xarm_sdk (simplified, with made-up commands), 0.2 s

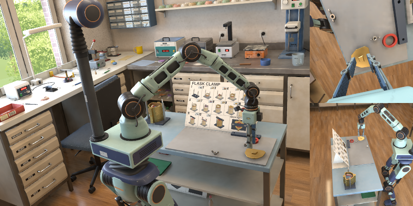R 448 -390 80, -1 1 -100, 99 11 -1, 42. Base. Camera -885 -972 893, 69 62 -36, 62 -77 -13
arm.set_servo_cartesian([447.8, -390.4, 80.4, -179.6, -0.7, 96.4])
arm.set_gripper_position(260)
base.move(0.0, 0.0, 0.0)

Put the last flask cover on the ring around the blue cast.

arm.set_servo_cartesian([444.9, -404.9, 78.4, -179.7, -0.3, 96.4])
